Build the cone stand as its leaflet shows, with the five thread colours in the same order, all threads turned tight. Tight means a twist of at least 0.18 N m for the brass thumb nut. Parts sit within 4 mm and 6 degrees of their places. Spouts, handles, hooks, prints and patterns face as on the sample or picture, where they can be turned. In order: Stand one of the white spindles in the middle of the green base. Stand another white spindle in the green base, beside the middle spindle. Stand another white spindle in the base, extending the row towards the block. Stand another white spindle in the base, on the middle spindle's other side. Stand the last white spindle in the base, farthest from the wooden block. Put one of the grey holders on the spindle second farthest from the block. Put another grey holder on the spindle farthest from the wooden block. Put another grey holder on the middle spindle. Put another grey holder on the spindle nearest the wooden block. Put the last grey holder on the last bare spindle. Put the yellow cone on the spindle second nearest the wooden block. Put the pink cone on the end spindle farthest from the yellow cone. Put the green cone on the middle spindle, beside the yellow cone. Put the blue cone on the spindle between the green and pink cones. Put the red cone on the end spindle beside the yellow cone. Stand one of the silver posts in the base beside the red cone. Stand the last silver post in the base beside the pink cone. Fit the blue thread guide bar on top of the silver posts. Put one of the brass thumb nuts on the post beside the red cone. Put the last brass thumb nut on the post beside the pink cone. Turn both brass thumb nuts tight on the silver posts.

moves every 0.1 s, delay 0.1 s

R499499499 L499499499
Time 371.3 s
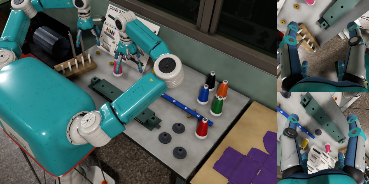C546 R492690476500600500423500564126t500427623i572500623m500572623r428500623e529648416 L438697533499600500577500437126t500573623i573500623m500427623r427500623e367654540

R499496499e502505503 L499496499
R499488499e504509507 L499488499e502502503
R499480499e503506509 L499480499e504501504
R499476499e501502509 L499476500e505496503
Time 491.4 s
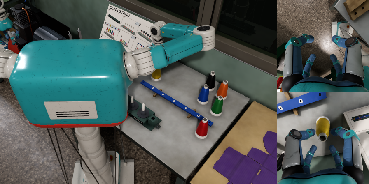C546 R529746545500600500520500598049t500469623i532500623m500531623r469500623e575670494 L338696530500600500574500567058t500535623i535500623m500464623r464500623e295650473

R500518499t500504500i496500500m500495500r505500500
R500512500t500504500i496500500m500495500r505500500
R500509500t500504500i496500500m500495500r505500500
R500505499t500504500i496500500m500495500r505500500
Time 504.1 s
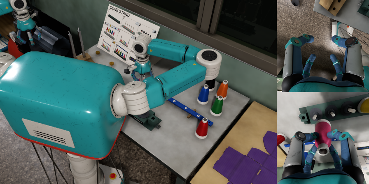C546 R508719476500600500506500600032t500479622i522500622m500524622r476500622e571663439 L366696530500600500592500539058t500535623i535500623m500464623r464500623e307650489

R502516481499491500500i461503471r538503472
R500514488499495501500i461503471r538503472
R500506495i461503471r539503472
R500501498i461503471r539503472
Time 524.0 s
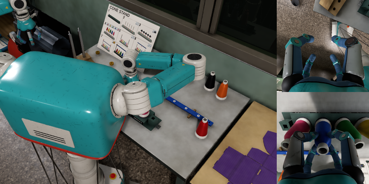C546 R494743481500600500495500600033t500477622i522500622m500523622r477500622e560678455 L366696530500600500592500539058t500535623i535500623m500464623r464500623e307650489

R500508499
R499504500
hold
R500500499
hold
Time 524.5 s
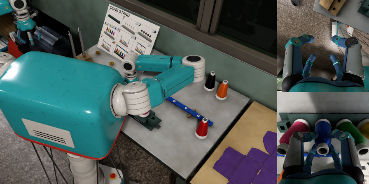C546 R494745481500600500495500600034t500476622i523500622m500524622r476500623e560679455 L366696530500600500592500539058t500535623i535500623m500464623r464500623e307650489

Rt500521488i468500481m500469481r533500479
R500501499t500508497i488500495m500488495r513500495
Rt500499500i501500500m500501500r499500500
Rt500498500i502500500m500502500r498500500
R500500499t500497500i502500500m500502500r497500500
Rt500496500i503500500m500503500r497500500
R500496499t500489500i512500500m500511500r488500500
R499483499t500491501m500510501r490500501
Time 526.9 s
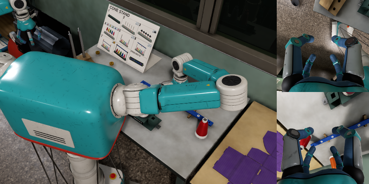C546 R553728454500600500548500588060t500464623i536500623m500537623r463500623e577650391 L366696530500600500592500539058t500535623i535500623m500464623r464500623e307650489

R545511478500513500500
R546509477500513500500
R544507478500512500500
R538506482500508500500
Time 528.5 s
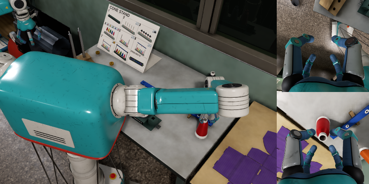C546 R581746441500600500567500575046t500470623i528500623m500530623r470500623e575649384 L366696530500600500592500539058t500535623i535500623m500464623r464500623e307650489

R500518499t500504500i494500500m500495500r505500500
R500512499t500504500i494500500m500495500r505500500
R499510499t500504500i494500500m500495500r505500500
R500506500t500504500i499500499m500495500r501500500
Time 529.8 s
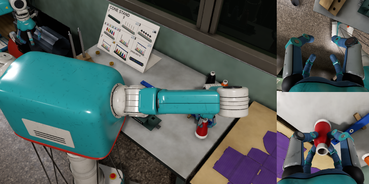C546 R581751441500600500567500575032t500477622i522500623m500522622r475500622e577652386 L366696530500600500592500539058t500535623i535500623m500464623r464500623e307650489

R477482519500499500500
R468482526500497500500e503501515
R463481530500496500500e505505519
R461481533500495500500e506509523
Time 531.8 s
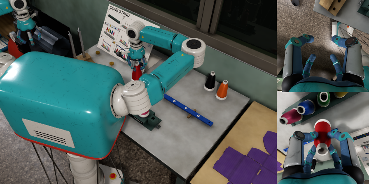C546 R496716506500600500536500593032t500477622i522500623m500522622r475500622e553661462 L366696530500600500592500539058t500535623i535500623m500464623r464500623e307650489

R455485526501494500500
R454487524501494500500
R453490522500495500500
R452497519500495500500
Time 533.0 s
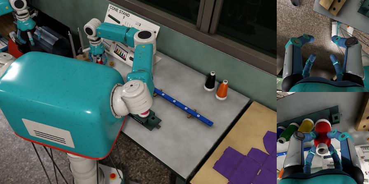C546 R450725521500600500521500598032t500477622i522500623m500522622r475500622e510667481 L366696530500600500592500539058t500535623i535500623m500464623r464500623e307650489

hold
hold
R501513499
R501528498
R500534498
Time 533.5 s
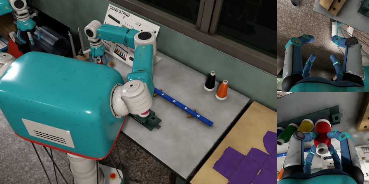C546 R450731520500600500521500598032t500477622i522500623m500522622r475500622e510670481 L366696530500600500592500539058t500535623i535500623m500464623r464500623e307650489

R500533499
R499525498
R500517499
R500511499
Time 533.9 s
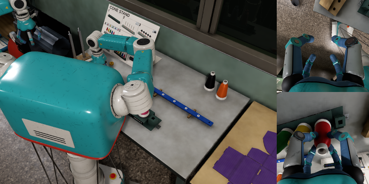C546 R450743520500600500521500598032t500477622i522500623m500522622r475500622e509677481 L366696530500600500592500539058t500535623i535500623m500464623r464500623e307650489

R500509499
hold
hold
hold
R500501499t500522488i467500479m499468481r534500480 L509500510500499500500t500495500i496500500m500504500r503500501
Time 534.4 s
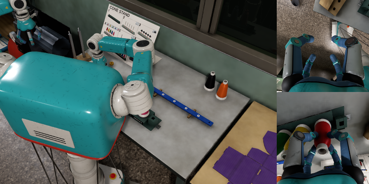C546 R450745520500600500521500598032t500477622i522500623m500522622r475500622e509678481 L366696530500600500592500539058t500535623i535500623m500464623r464500623e307650489

Rt500508497i487500495m500488495r513500495 L518501520500498500500t500494500i495500500m500505500r510500501
Rt500499500i501500500m500501500r499500500 L526502529500496500500t500494500i495500500m500505500r510500500
Rt500498500i502500500m500502500r498500500 L530503534500494500500t500494500i495500500m500505500r506500500
R500500499t500497500i503500500m500503500r498500500 L532503535500493500500i495500500m500505500r504500500
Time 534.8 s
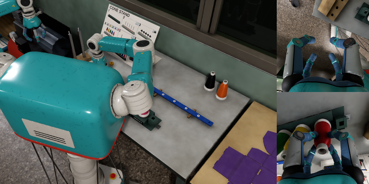C546 R450745520500600500521500598036t500475622i523500623m500524623r473500623e509678481 L375697540500600500590500544047t500529623i531500623m500469623r472500623e317656503

R500497499t500497500i503500500m500503500r497500500 L532503535500494500500t500499500i499500500m500501500r502500500
R500483499t500490500i512500500m500511500r491500500 L532502535501494500500t500494498i492500498m500508498r509500497
R500468499i511500500m500509500r492500500 L532502534501493500500t500499500i498500500m500503500r501500500
R505466498t500494500i508500500 L531502533501493500500r499500500
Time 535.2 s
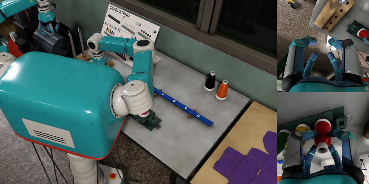C546 R450741520500600500521500598049t500468622i530500623m500531623r468500623e510674481 L389699556500600499585501552036t500524623i525500623m500474623r477500622e334660515

R512470495t500498501r498500500 L530503532501494500500t500502501m500499501
R525475491499502500500 L526502528501496500500
R538478487499505500500 L520501521500498499500t500501500
R546480484500508500500 L511500511
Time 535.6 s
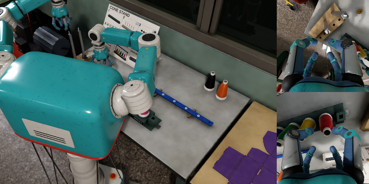C546 R458729518500600500523500597057t500464623i536500623m500535623r464500623e522668479 L401700570500600500581501559038t500525623i526500623m500474623r475500623e350661522

R548480482500510500500 L504499503501499500500
R549480482500510500500
R549481483500510500500 L499498498
R549482483499510500500
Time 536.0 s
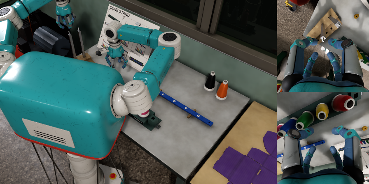C546 R480721511499600501537499593057t500464623i536500623m500535623r464500623e543663470 L403701572500600500580500560038t500526623i526500623m500474623r475500623e352661522

R549481483499510500500
R549481483499510499500
R550482482500510499500
R549482482500511500500
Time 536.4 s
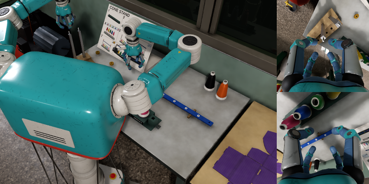C546 R502713504500600500550500586057t500464623i536500623m500535623r464500623e559658456 L403701571500600500580500560038t500526623i526500623m500474623r475500623e352661522

R549482483500511500500
R549481483500510500500
R550481482499510500500e520486460
R549481482499510500500
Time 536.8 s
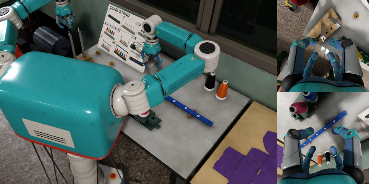C546 R524706497500600500564500577057t500464623i536500623m500535623r464500623e570653438 L403701571500600500580500560038t500526623i526500623m500474623r475500623e352661522

R549482481500510500500
R549484480500510500500
R548486481500509499500
R542489483500506499500
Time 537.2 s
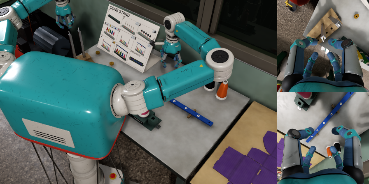C546 R546698489499600500575500566057t500464623i536500623m500535623r464500623e576650421 L403701571500600500580500560038t500526623i526500623m500474623r475500623e351661522

R533491487
R518494492
hold
hold
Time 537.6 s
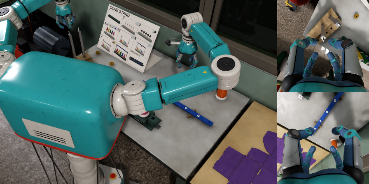C546 R558696484500600500577500564057t500464623i536500623m500535623r464500623e577649415 L403701571500600500580500560038t500526623i526500623m500474623r475500623e351661522

R499499500
L500501500t500495500i496500500m500505500r504500500
L500513501i495500500
L501526502500499500500t500494500i495500500m500506500r505500500
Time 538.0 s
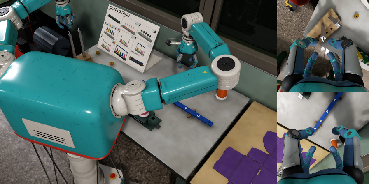C546 R558696484500600500577500564057t500464623i536500623m500535623r464500623e577649415 L403702572500600500580500560034t500523623i524500623m500476623r476500623e352662522

L500529501t500494500i495500500m500506500r505500500
L500525500500499500500t500495500i495500500m500506500r505500500
L500519499t500494500i495500500m500506500r505500500
L500513499t500495500i494500500m500506500r505500500
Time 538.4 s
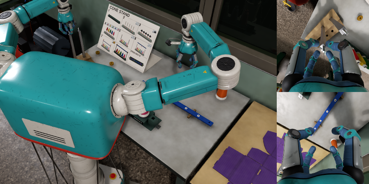C546 R558696484500600500577500564057t500464623i536500623m500535623r464500623e577649415 L403714572500600500579500561021t500517623i518500623m500483624r482500623e351667522

L500507499t500495500i494500500m500506500r505500500
Lt500494500i494500500m500506500r505500500
Lt500496500i494500500m500502500r505500500
L499499499t500500499i494500500m500501499r501500500
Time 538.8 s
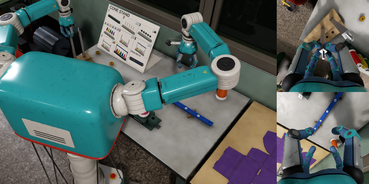C546 R558696484500600500577500564057t500464623i536500623m500535623r464500623e577649415 L403717572500600500579500561011t500511624i512500624m500487625r486500624e351668522

Lt500499499i497500499m500504498r502500499
Lt500485492i482500489m500521488r519500489
L500498500t500476484i471500476m500533476r532500477
L500492499t500476484i470500476m500533475r532500476
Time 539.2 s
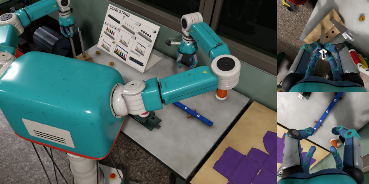C546 R558696484500600500577500564057t500464623i536500623m500535623r464500623e577649415 L403717572500600500579500561009t500510623i509500623m500488624r487500623e351669522

L500483499
L500470499
L501461498
L505457492500499500500t500475482i468500472m500535471r534500472
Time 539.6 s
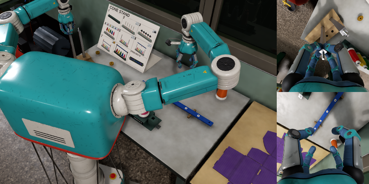C546 R558696484500600500577500564057t500464623i536500623m500535623r464500623e577649415 L403708572500600500579500561008t500510623i509500623m500489624r488500623e352663522

L511457485500498500500t500472479i465500468m500538466r537500468
L519460475500496500500t500470476i463500463m500540461r539500463e504477498
L525466465500495500500e502473496
L528476459500495500500e503474496
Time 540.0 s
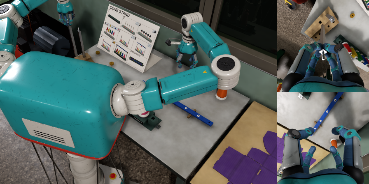C546 R558696485500600500577500564057t500464623i536500623m500535623r464500623e577649415 L409691565500600500577500564007t500509623i509500623m500489623r488500623e354653521

L531486457500494500500e507483498
R500498499 L533497458500494500500e513493501
L535505459499495500500e516499502
L535510460499495500500
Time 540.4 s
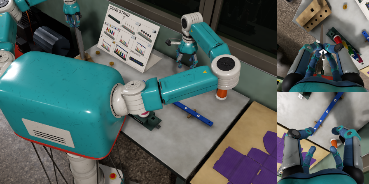C546 R558696484500600500577500564057t500464623i536500623m500535623r464500623e577649415 L423688547500600501571500570007t500509623i509500623m500489623r488500623e358648521

L533512463500495500500
L526514471500496499500
L518514480
L508509490
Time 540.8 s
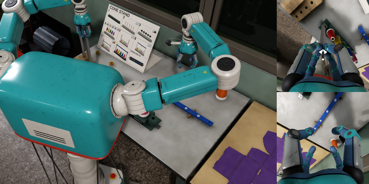C546 R558696484500600500577500564057t500464623i536500623m500535623r464500623e577649415 L437694533500600500567500575007t500509623i509500623m500489623r488500623e366650522

L502502497
hold
hold
L499502499
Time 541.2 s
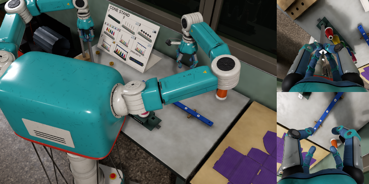C546 R558696484500600500577500564057t500464623i536500623m500535623r464500623e577649415 L438696531500600500566500575007t500509623i509500623m500489623r488500623e367651523

L498505498499499500500
L497507498
L498506498499499500500
L498505499
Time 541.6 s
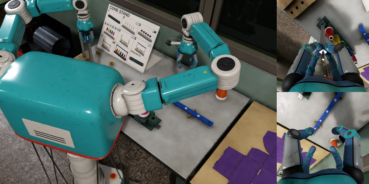C546 R558696484500600500577500564057t500464623i536500623m500535623r464500623e577649415 L437699531500600499566501575007t500509623i509500623m500489623r488500623e366653523

L499503499
L499502499
L500502499
L500503499
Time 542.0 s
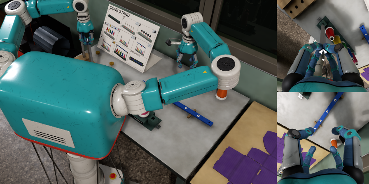C546 R558696484500600500577500564057t500464623i536500623m500535623r464500623e577649415 L437701531500600498565501576007t500509623i509500623m500489623r488500623e365654523

L500502499m499540462
L500500499
L500499499
hold
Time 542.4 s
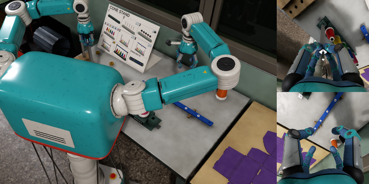C546 R558696484500600500577500564057t500464623i536500623m500535623r464500623e577649415 L437702531500600498565501576007t500509623i509500623m500489623r488500623e365654523

hold
hold
L500500499
L500503498
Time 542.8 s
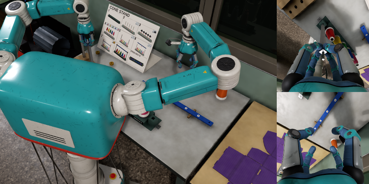C546 R558696484500600500577500564057t500464623i536500623m500535623r464500623e577649415 L437702531500600498565501576007t500509623i509500623m500489623r488500623e365655523

L500504498500501500500t499471476m499540462r539500462
L500504498t499471476m499540462
L500504499t499471476m499540462
L499504499t499471477m499540462
